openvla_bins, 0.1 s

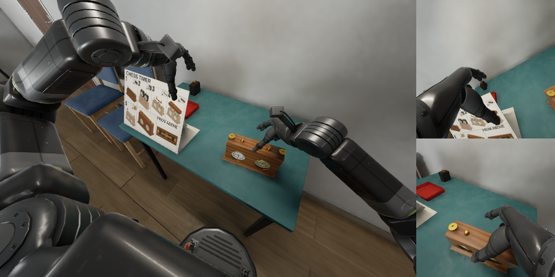R 188 -3 519, -43 42 80, 39 -71 59, 96, tips 15 -10 123, 23 101 126, 6 105 125, -10 40 66, -21 38 60. L -75 -169 406, 16 37 92, -37 88 -29, 96, tips 15 11 123, 24 -103 125, 6 -105 125, -10 -40 66, -21 -39 60. Base. Camera 1346, -3 -65 -76

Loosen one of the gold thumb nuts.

129 126 124 126 131 132 193 128 129 128 128 128 128 128 126 128 128 128 128 128 128 128 132 130 130 128 133 136 206 128 127 128 128 129 128 128 130 128 128 128 128 128 128 128 128 128 128
